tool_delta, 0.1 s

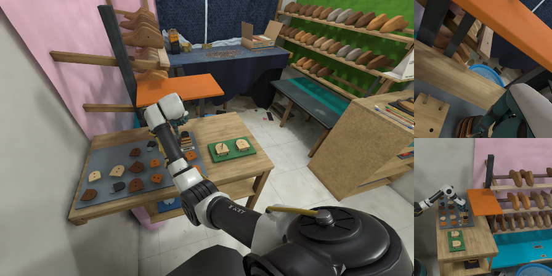R -137 489 565, -1 100 1, -7 -1 100, 0, tips 14 36 125, 16 53 126, 6 44 72, -10 40 64, -21 39 58. Base. Head -31 44. Camera 624, 0 69 72, 100 0 0

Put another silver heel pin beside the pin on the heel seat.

R443494501501499527500t501505499i500500499m500500500r500500500l500500501 B500500500
